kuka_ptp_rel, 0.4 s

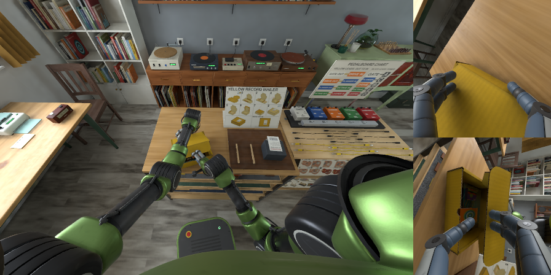R joints -28 -13 129 -1 -96 1, 470 -20 150, 78 39 -49, 44 22 87, 25, tips 0 -21 146, 12 20 147, -12 20 147. L joints -25 39 57 -5 -76 134, 683 39 86, 7 56 -83, 44 -76 -47, 91, tips 0 54 145, 12 -53 147, -12 -54 147. Torso joints 697. Base. Head -10 54. Camera 106 -14 833, 58 -10 -81, -17 -99 0

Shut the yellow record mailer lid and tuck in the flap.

R: PTP_REL {A1 3.33, A2 0.82, A3 -2.02, A4 1.92, A5 2.00, A6 -5.15}
L: PTP_REL {A1 -0.03, A2 -0.30, A3 0.45, A4 -0.05, A5 -0.07, A6 -0.67}
L: GRIP(90.3)
L: SET_middle({middle_x 0.0, middle_y 0.9, middle_z -0.2})
